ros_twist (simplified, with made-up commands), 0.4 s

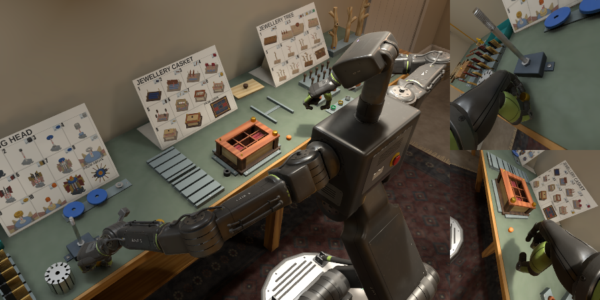R 370 -285 128, 2 0 -100, 66 75 1, 16, tips 17 25 107, 17 69 108, 7 43 74, -10 40 66, -22 39 60. L 420 701 -3, 1 0 -100, -77 -64 -1, 10, tips 17 -28 106, 18 -63 108, 6 -44 74, -10 -40 66, -21 -39 59. Base. Camera -391 886 1125, 56 -50 -67, -67 -74 -1

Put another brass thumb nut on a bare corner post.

right_twist: {linear: {x: 0.000, y: 0.000, z: 0.000}, angular: {x: 0.00, y: 0.00, z: 0.00}}
right_gripper: {position: 0.016}
right_thumb: {thumb_x: 0.000, thumb_y: 0.000, thumb_z: 0.000}
right_index: {index_x: 0.000, index_y: 0.000, index_z: 0.000}
right_middle: {middle_x: 0.000, middle_y: 0.000, middle_z: 0.000}
right_ring: {ring_x: 0.000, ring_y: 0.000, ring_z: 0.000}
right_little: {little_x: 0.000, little_y: 0.000, little_z: 0.000}
left_twist: {linear: {x: 0.000, y: 0.001, z: 0.027}, angular: {x: 0.00, y: 0.00, z: 0.00}}
left_gripper: {position: 0.000}
left_thumb: {thumb_x: 0.002, thumb_y: -0.017, thumb_z: -0.005}
left_index: {index_x: 0.002, index_y: 0.017, index_z: -0.004}
left_middle: {middle_x: 0.000, middle_y: 0.000, middle_z: -0.010}
left_ring: {ring_x: 0.000, ring_y: 0.000, ring_z: -0.007}
left_little: {little_x: 0.002, little_y: -0.003, little_z: -0.006}
cmd_vel: {linear: {x: 0.000, y: 0.000}, angular: {z: 0.000}}
